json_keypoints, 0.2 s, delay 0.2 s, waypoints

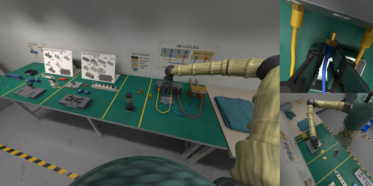R 766 -303 60, 0 0 -100, -33 -94 0, 15. Base. Camera 134 -8 673, 73 -7 -68, -9 -100 0
{"arm": {"points": [765.7, -303.2, 179.6, 771.7, -286.6, 59.6, 759.9, -320.0, 59.6]}, "base": [0.0, 0.0, 0.000]}

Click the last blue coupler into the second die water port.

{"arm": {"points": [769.9, -305.8, 176.1, 774.2, -296.9, 56.1, 767.4, -315.7, 56.1]}, "base": [0.3, 0.0, 0.001]}
